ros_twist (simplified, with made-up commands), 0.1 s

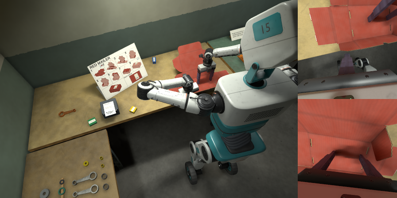R 492 -14 816, -11 -1 -99, 9 -100 0, 99. L 327 172 844, 13 -23 -96, 6 -97 24, 0. Base. Camera -380 553 1895, 60 -6 -80, -20 -98 -7

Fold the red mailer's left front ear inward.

right_twist: {linear: {x: 0.000, y: 0.000, z: 0.000}, angular: {x: 0.00, y: 0.00, z: 0.00}}
right_gripper: {position: 0.100}
left_twist: {linear: {x: 0.014, y: 0.002, z: -0.001}, angular: {x: 0.00, y: 0.00, z: 0.00}}
left_gripper: {position: 0.000}
cmd_vel: {linear: {x: 0.000, y: 0.000}, angular: {z: 0.00}}
